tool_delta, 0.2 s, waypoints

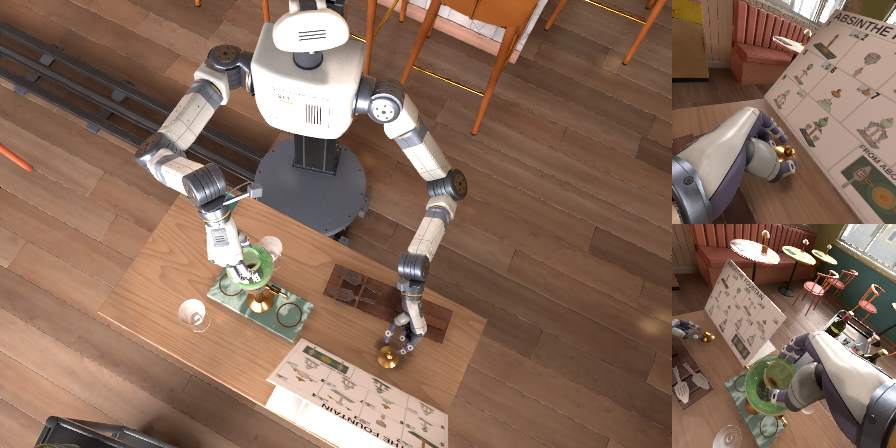R -143 1279 408, 29 96 1, 5 -1 -100, 47, tips 15 15 124, 24 77 125, 6 78 125, -10 43 56, -22 41 51. L 233 1596 270, -58 57 -58, -71 0 71, 16, tips 15 -25 124, 15 -69 125, 7 -43 74, -10 -40 66, -22 -39 59. Base. Camera 2407, 4 93 36, 100 -5 0

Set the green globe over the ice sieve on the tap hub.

R499500504500500500485t503536490i498481496m500481494r500500501l500500500 L500500500500500500499t500500500i500500500r500500500l500500500
